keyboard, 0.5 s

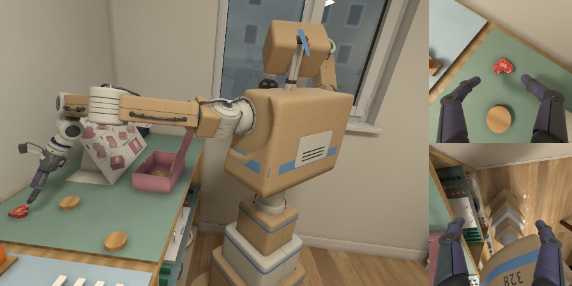R 277 233 1104, -1 100 -4, 97 0 -24, 126, tips 0 -75 146, 0 74 147. L -535 441 577, -46 84 -28, -53 0 85, 74, tips 0 46 146, 0 -45 146. Base. Camera 530, 3 37 93, 100 -8 0

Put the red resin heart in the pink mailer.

L> a3 r1 k1 e1
